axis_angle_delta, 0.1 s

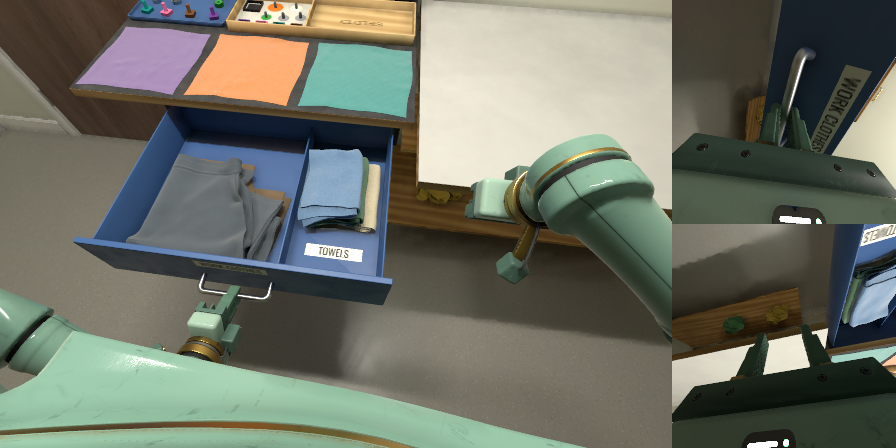R 454 -169 883, 43 1 -90, -4 100 0, 46. L 298 247 691, 88 5 -47, 46 3 88, 12. Base. Head 11 60. Camera 151 13 1305, 49 10 -87, 20 -98 0

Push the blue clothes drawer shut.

right position: 0.0 0.0 0.0
left position: 0.2 0.0 0.0; rotation: -0.22 0.97 0.08 0.2; gripper: 0.9
head: -0.1 -0.1
